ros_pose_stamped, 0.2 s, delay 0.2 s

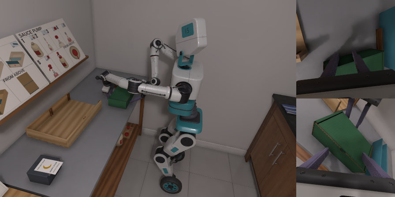R 466 -17 60, 77 0 -64, 39 -79 48, 121. L 626 40 48, 5 -37 -93, -1 -93 37, 50. Base. Camera 86 1314 972, 14 -82 -56, -97 -22 8
right_pose: {position: {x: 0.4657, y: -0.0169, z: 0.0599}, orientation: {x: 0.855, y: 0.296, z: 0.402, w: 0.139}}
right_gripper: {position: 0.1206}
left_pose: {position: {x: 0.6261, y: 0.0405, z: 0.0477}, orientation: {x: 0.981, y: -0.002, z: 0.025, w: 0.190}}
left_gripper: {position: 0.0497}
base: {forward: 0.0000, left: 0.0000, turn_left: 0.000}

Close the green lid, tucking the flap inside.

right_pose: {position: {x: 0.4596, y: -0.0191, z: 0.0820}, orientation: {x: 0.859, y: 0.297, z: 0.395, w: 0.135}}
right_gripper: {position: 0.0806}
left_pose: {position: {x: 0.6291, y: 0.0402, z: 0.0722}, orientation: {x: 0.981, y: -0.001, z: 0.024, w: 0.190}}
base: {forward: 0.0001, left: -0.0001, turn_left: 0.000}
